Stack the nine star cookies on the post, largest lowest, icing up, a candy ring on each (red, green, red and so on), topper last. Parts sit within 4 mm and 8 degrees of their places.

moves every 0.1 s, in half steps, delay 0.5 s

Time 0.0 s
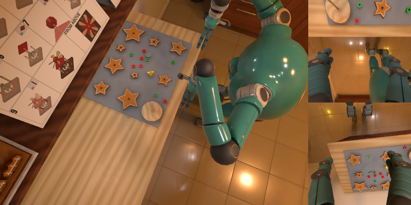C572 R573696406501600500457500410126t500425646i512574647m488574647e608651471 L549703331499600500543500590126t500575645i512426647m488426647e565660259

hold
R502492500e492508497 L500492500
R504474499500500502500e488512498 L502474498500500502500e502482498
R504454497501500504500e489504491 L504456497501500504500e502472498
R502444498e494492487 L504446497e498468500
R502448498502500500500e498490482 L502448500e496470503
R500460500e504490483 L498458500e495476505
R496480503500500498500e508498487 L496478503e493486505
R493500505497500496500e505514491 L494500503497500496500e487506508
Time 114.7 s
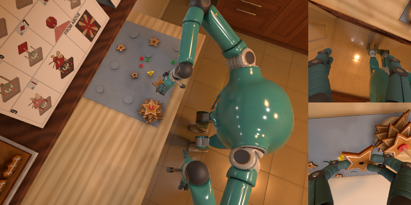C572 R516724348464593510467497406041t500470630i512532631m488523629e556654413 L537707242499600500510500599126t500575645i512426647m488426647e562683181

R466486441499472503500
R474494455499480503500
R482494467500490500500
R489496483500496500500
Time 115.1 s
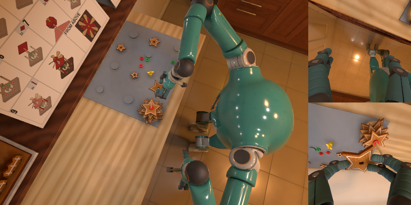C572 R511708334463593501490497401041t500470630i512532631m488523629e553649404 L537707242499600500510500599126t500575645i512426647m488426647e561683181

R497500495
R500500500498500501500
hold
R500502500
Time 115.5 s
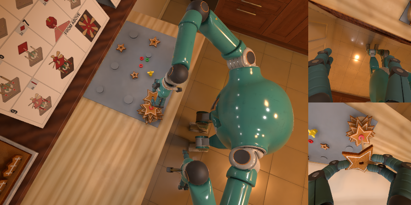C572 R504705323463593494508497400041t500470630i512532631m488523629e548650397 L537707242499600500510500599126t500575645i512426647m488426647e561683181

R501512502
R499522503500502500500
R498534504500504500500
R499540503500504500500e494508499
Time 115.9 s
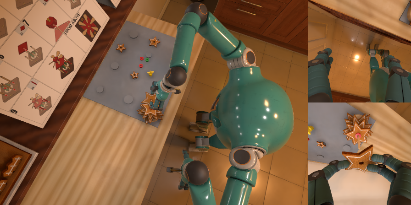C572 R503705321463593493509497400041t500470630i512532631m488523629e548650396 L537707242499600500510500599126t500575645i512426647m488426647e562683181

R499536503500504500500
R501528502
R500524500
R500524500
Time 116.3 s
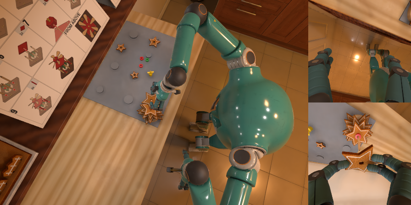C572 R503708322463593494508497400041t500470630i512532631m488523629e547652397 L537707242499600500510500599126t500575645i512426647m488426647e562683181

R500526500
R500532500
R500546500
R500558500
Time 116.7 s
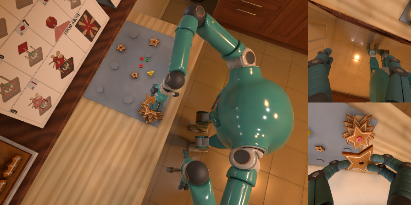C572 R503715322463593495506497400041t500470630i512532631m488523629e546654397 L537707242499600500510500599126t500575645i512426647m488426647e562683181

R500560500e487522494
R500556500
R500544500
R500530500
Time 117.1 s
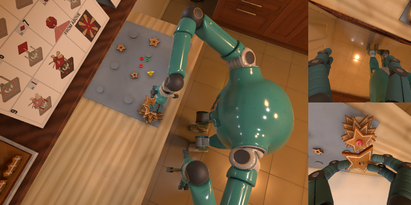C572 R503722322463593495506497400041t500470630i512532631m488523629e544657397 L537707242499600500510500599126t500575645i512426647m488426647e562683181

R500514500
R500504500
hold
hold
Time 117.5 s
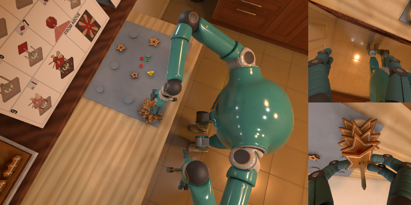C572 R503734322463593495506497400041t500470630i512532631m488523629e541662396 L537707242499600500510500599126t500575645i512426647m488426647e562683181

R498502501t500503499i500495499
Rt500500501i500499500
R500500500t500498500i500501502m500502500
R500494500t500497500i500503505m500503500
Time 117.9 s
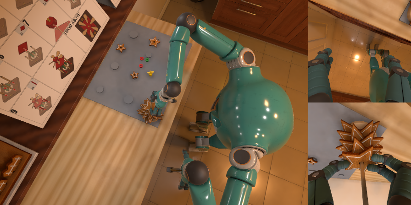C572 R503737322463593495506497400041t500470630i512532631m488523629e541663396 L537707242499600500510500599126t500575645i512426647m488426647e562683181

R500484500t500496501i500504506m500505500
R501476502t500494505i500508511m500512509
R510468501t500493507i500504506m500512509
R516466499t500495506i500500501
R512476500t500498503i500497497m500504503
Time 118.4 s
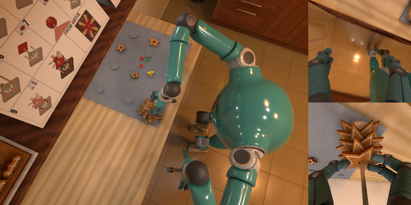C572 R503737322463593495506497400044t500468631i512534634m488525629e541663396 L537707242499600500510500599126t500575645i512426647m488426647e562683181

hold
hold
hold
R514492503500498500500t500503497i500497494m500496494
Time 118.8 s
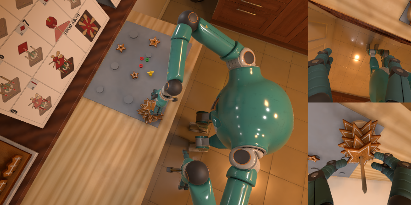C572 R505730322463593495506496400061t500461637i512540642m488537638e543660397 L537707242499600500510500599126t500575645i512426647m488426647e562683181

R526484508498494501500t500506493i500496493m500495493
R531482521497484502500i500496493m500495493e527486540
R532488537495476503500i500495496m500495496
R522504559495474503500
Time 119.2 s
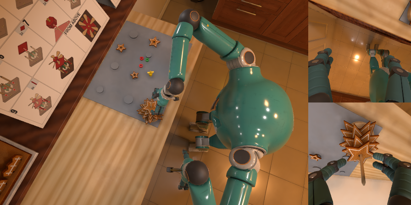C572 R505729322463593495506497400060t500460638i512538639m488538639e543660397 L537707242499600500510500599126t500575645i512426647m488426647e562683181

R511522578494474501500t500500498i500497499
R502534591494472501500t500501499
R497538598493472504500t500503499
R499540602493472504500t500501502i500498500m500498500e590534588
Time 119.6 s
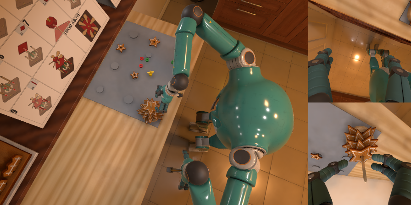C572 R511726326462592489516494402049t500466631i512533632m488532631e548658405 L537707242499600500510500599126t500575645i512426647m488426647e562683181

R505540603495472503500t500502500i500499500m500499500e593532574
R511538601495472503500e595530563
R519538599495474503500m500501500e599524554
R528534598495472503500
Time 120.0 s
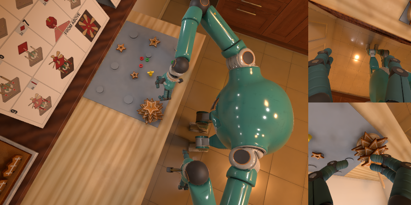C572 R513733347464590475538490408045t500468630i512530631m488530631e562666427 L537707242499600500510500599126t500575645i512426647m488426647e562683180

R536536596495472503500
R541534592495472503500
R547536591495472503500
R551538583495470503500
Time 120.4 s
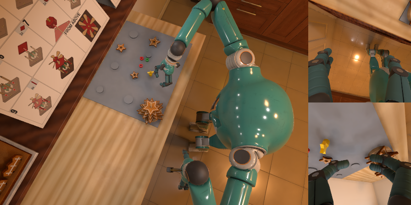C572 R515740366468588465554487417043t500469630i512529631m488529631e583672441 L537707242499600500510500599126t500575645i512426647m488426647e562683180

R552536576495470503500
R547534565495472503500
R541532552495474503500
R532530537497480502500
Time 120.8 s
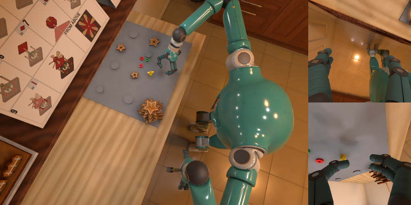C572 R524748386474585455570484430043t500469630i512529631m488530631e602675446 L537707242499600500510500599126t500575645i512426647m488426647e562683181

R522524524498490501500
R509514511500496500500
hold
hold
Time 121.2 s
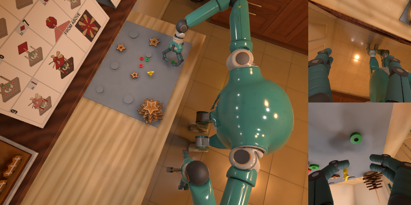C572 R535755400482582446583483446043t500469630i512529631m488530631e611675447 L537707242499600500510500599126t500575645i512426647m488426647e562683181

hold
R500510500t500505500i500496500m500496500
R499518498t500513500i500488500m500488500
R499518498i500488500m500488500
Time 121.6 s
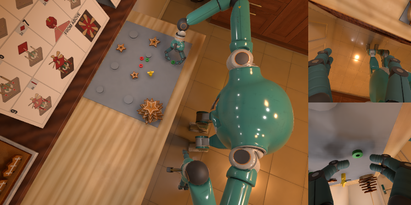C572 R537758403484582445585483450043t500469630i512529631m488530631e612675447 L537707242499600500510500599126t500575645i512426647m488426647e561683181

R499510498t500509500i500489500m500488500
R500504500t500506500i500494500m500495500
Rt500494500i500499500m500500499
Rt500495498i500498498m500500499
Rt500496498i500497498m500499499
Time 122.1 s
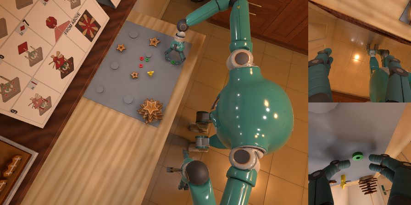C572 R537761403484582445585483450030t500477630i512523631m488524631e610675447 L537707242499600500510500599126t500575645i512426647m488426647e561683181

Rt500503498i500493498m500495499
Rt500505499m500495499
hold
hold
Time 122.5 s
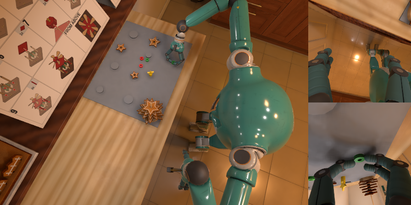C572 R537761403484582445585483450021t500480630i512518631m488517630e610675447 L537707242499600500510500599126t500575645i512426647m488426647e561683181

Ri500496499m500498500
R499498498t500503499i500495499
R496492493t500504499
R491484485t500502499i500496499
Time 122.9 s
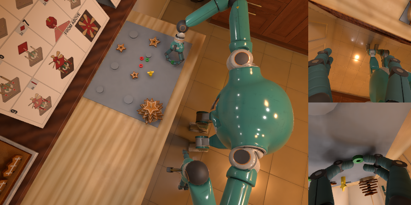C572 R537762403484582445585483450017t500479629i512514630m488513629e610675447 L537707242499600500510500599126t500575645i512426647m488426647e561683181

R486474469500502500500i500496499m500500501
R479466452500504500500t500502499
R471460433500508500500
R464454423500510500500
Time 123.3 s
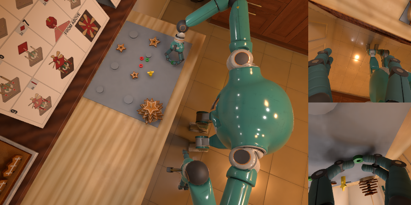C572 R537761403484582445585483450015t500480629i512514630m488511629e610675447 L537707242499600500510500599126t500575645i512426647m488426647e561683181

R461448414498512501500
R460446409498512501500
R459444408500512500500
R459442410500512500500
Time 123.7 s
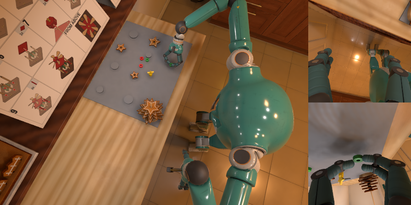C572 R533754393482582446583483447015t500480629i512513631m488511630e607675447 L537707242499600500510500599126t500575645i512426647m488426647e561683181

R460440412497512499500e428486479
R461440411497512499500
R463438413500514500500
R464438414500514500500
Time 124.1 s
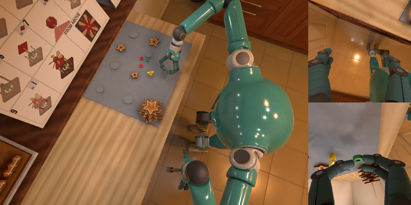C572 R524743374477582448579484441015t500480629i512513631m488511630e597675445 L537707242499600500510500599126t500575645i512426647m488426647e561683181

R463436413498512501500e427466451
R464438414498512501500t500501500e429462443
R464438412500512500500
R465444413500512500500
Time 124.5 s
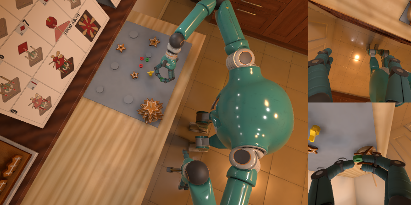C572 R515730355473582450573484434015t500480629i512513631m488511630e580672440 L537707242499600500510500599126t500575645i512426647m488426647e562683181

R468460421498512501500
R474476431498510501500i500498499m500501500
R479492447498506501500e465486451
R485502465500504500500e480486468
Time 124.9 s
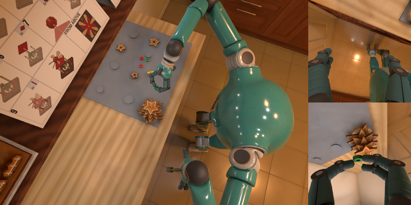C572 R507716336469582452567484428015t500480630i512513631m488511630e565664428 L537707242499600500510500599126t500575645i512426647m488426647e561683181

R492504484e489494483
hold
Rt500502499i500497499m500499500
hold
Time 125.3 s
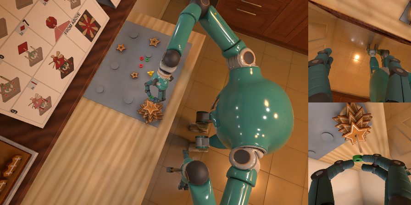C572 R501711321465582454562483423015t500480630i512513631m488512630e554660415 L537707242499600500510500599126t500575645i512426647m488426647e561683181

hold
R506512501
R511524503m500501500
R509528504t500501499
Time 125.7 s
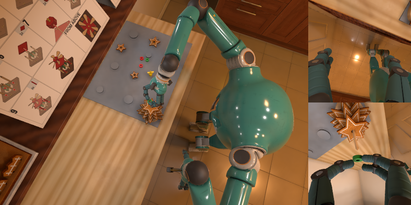C572 R500711319465582455561484423016t500480630i512513631m488512630e553659413 L537707242499600500510500599126t500575645i512426647m488426647e561683181

R503524501i500498498
R500524500i500498499
R500530500
R500542500t500503499i500497499m500499500
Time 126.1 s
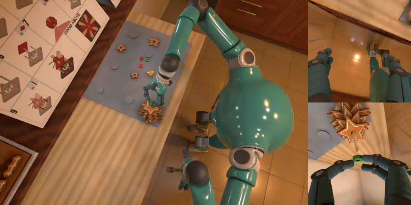C572 R501714320465582455561484423015t500480630i512513631m488511630e553660414 L537707242499600500510500599126t500575645i512426647m488426647e561683181

R500552500
R500554500t500504499i500496498m500498500e490518499
R500548500e492514498
R500538500t500503499
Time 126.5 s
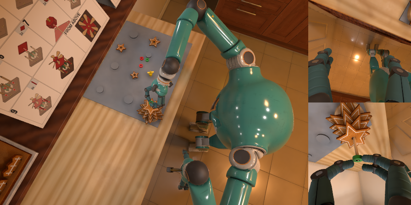C572 R502720320465582455561484423016t500479630i512513631m488512630e552662414 L537707242499600500510500599126t500575645i512426647m488426647e561683181

R500528500
R500512500t500502499
R500504500i500497498m500501500
Ri500497499
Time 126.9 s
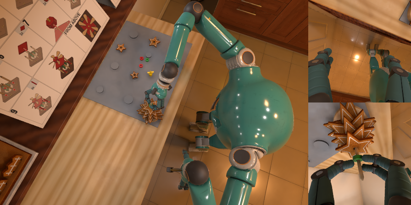C572 R502730320465582455561484423015t500480630i512513631m488510630e550666414 L537707242499600500510500599126t500575645i512426647m488426647e562683181

hold
Rt500501499i500498499
R500502500t500501500i500499500
Rt500499500i500501500
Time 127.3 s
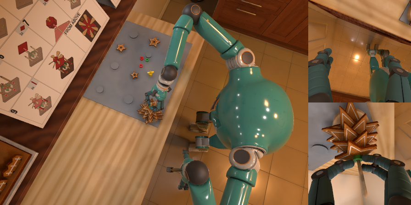C572 R502734320465582455561484423014t500480630i512513631m488510630e549668414 L537707242499600500510500599126t500575645i512426647m488426647e561683181

R500498500t500498500i500502500m500502500
R501490502t500496500i500504500m500504500
R512480509t500492500i500511499m500512500
R524476520t500487501i500518500m500520501
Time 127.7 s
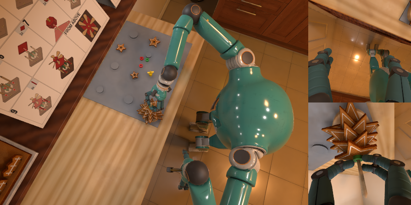C572 R502734320465582455561484423015t500480630i512513631m488511630e549668414 L537707242499600500510500599126t500575645i512426647m488426647e561683181

R532482541500502500500t500485508i500524511m500525512
R533490562501504502500t500483514i500517513m500519513
R524500584503504501500t500489512e564500562
R514508602503504501500i500505505m500506505e576506566
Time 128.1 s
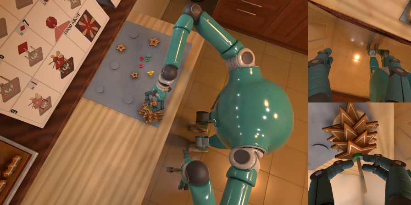C572 R503732320465582455561484423023t500476630i512517631m488515630e550667415 L537707242499600500510500599126t500575645i512426647m488426647e561683181

R506514609503504501500m500503503e582510564
R502516609503504501500
R498516607503504501500
R496518608503504501500
